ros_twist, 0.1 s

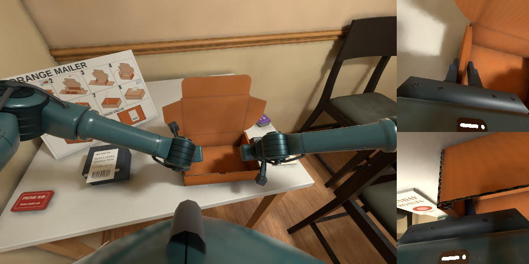R 473 -204 22, 51 3 -86, -5 100 0, 9. L 464 25 38, 55 0 -84, 5 -100 3, 22. Base. Head -3 46. Camera 107 -4 527, 70 -4 -71, -5 -100 0

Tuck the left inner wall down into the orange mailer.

right_twist: {linear: {x: 0.000, y: 0.000, z: 0.000}, angular: {x: 0.00, y: 0.00, z: 0.00}}
right_gripper: {position: 0.007}
left_twist: {linear: {x: 0.000, y: 0.002, z: -0.045}, angular: {x: 0.00, y: 0.00, z: 0.00}}
left_gripper: {position: 0.013}
cmd_vel: {linear: {x: 0.000, y: 0.000}, angular: {z: 0.00}}
head: {pan: 0.00, tilt: 0.00}
